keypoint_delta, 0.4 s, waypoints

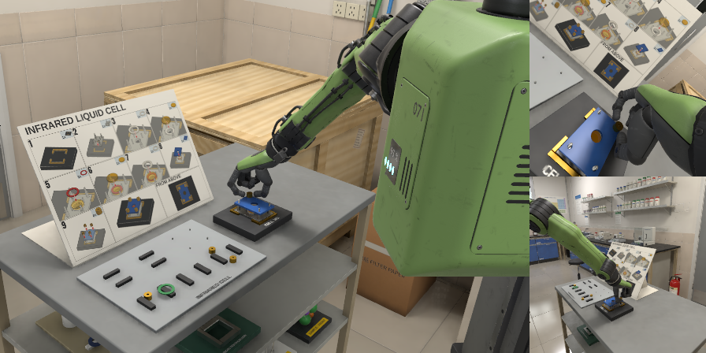R 5 613 1182, 0 100 0, -89 0 46, 5, tips 9 32 107, 28 61 108, 7 44 75, -10 40 66. Base. Camera 658, 3 42 91, 100 -7 0

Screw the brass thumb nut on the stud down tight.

R500500500496500503505500498t505509498i496491497m500500500r500500500 B500500500
